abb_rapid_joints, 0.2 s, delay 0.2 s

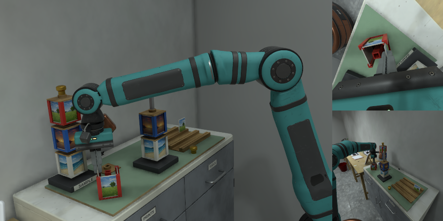R joints -14 13 88 0 79 78, 765 179 100, 0 0 -100, 90 44 0, 1. Camera 311 1012 520, 25 -93 -26, -97 -24 -6
MoveAbsJ [-14.2,12.9,87.9,0.2,79.1,78.1], vmax, fine, tool0;
g_MoveTo 1.3;

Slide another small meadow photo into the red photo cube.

MoveAbsJ [-14.3,13.1,89.8,-0.3,76.9,78.4], vmax, fine, tool0;
g_MoveTo 13.3;
